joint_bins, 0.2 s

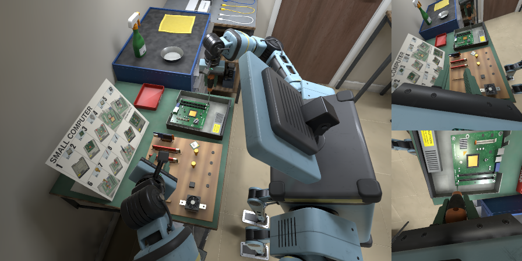R joints 129 70 -81 106 -81 107 -57, 455 -397 171, 0 1 -100, 100 8 0, 33. L joints -39 129 93 96 -45 62 -69, 528 134 325, 16 -80 -59, -87 17 -47, 35. Torso joints 381. Base. Camera 365 417 911, 11 -57 -81, -98 -20 0

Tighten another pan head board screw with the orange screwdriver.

126 128 130 129 128 128 216 0 128 128 128 128 128 128 128 80 128 128 128 128
